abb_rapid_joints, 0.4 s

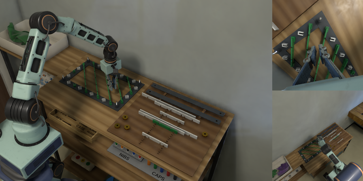R joints -19 40 -34 99 29 50 -98, 541 -47 80, 1 1 -100, -94 34 0, 12. Torso joints 332. Base. Camera -388 -826 1147, 61 41 -67, 55 -83 0
MoveAbsJ [-19.4,40.2,-34.1,98.8,29.0,49.8,-97.7], vmax, fine, tool0;
g_MoveTo 12.0;
Set_torso [331.7];
Set_base [0.0,0.0,0.0];

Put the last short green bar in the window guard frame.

MoveAbsJ [-6.4,40.4,-31.8,97.3,26.9,49.9,-117.9], vmax, fine, tool0;
